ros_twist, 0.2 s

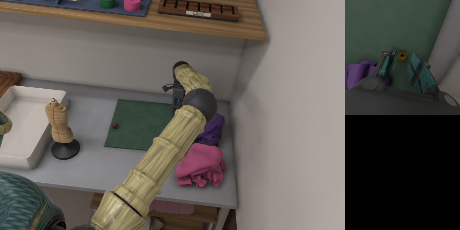R 961 -343 58, 0 0 -100, 100 -3 0, 39. Base. Camera -204 -415 1058, 74 6 -67, 15 -99 8

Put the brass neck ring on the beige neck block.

twist: {linear: {x: 0.000, y: -0.002, z: -0.070}, angular: {x: 0.00, y: 0.00, z: 0.02}}
gripper: {position: 0.039}
cmd_vel: {linear: {x: 0.000, y: 0.000}, angular: {z: 0.00}}
